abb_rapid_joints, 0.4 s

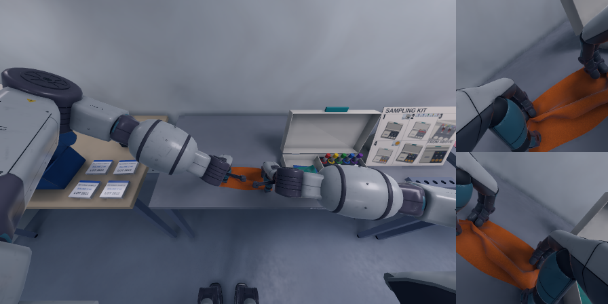R joints 61 59 -85 133 16 -78 87, 488 -178 28, 1 0 -100, 100 -8 1, 56, tips 21 20 153, 30 96 155, 6 96 155. L joints 100 30 -126 124 26 -70 112, 528 10 24, 1 0 -100, -99 12 -1, 32, tips 21 -32 153, 30 -84 154, 6 -84 154. Torso joints 545. Base. Head 0 50. Camera 136 0 670, 64 0 -77, 0 -100 0
T_ROB_R: MoveAbsJ [60.7,59.1,-84.9,133.2,15.7,-78.1,86.6], vmax, fine, tool0;
T_ROB_R: g_MoveTo 55.5;
T_ROB_R: Set_thumb [20.9,20.2,153.4];
T_ROB_R: Set_index [29.6,96.0,154.8];
T_ROB_R: Set_middle [6.0,96.2,154.8];
T_ROB_L: MoveAbsJ [100.2,29.7,-126.1,123.6,25.5,-69.6,111.5], vmax, fine, tool0;
T_ROB_L: g_MoveTo 31.6;
T_ROB_L: Set_thumb [21.4,-32.0,153.1];
T_ROB_L: Set_index [29.6,-83.8,154.5];
T_ROB_L: Set_middle [5.8,-84.2,154.3];
Set_torso [545.4];
Set_base [0.0,0.0,0.0];
Set_head [0.0,50.0];

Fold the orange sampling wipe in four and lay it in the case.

T_ROB_R: MoveAbsJ [60.6,59.7,-84.6,134.9,16.2,-79.3,86.7], vmax, fine, tool0;
T_ROB_R: Set_thumb [21.2,20.7,153.4];
T_ROB_R: Set_index [29.6,96.2,154.8];
T_ROB_R: Set_middle [6.0,95.5,154.7];
T_ROB_L: MoveAbsJ [100.8,29.9,-125.5,124.2,26.4,-70.0,111.1], vmax, fine, tool0;
T_ROB_L: g_MoveTo 31.9;
T_ROB_L: Set_thumb [21.7,-31.8,153.2];
T_ROB_L: Set_index [29.4,-84.0,154.7];
T_ROB_L: Set_middle [5.9,-84.1,154.3];
Set_base [0.1,0.1,0.0];
Set_head [-0.1,50.0];
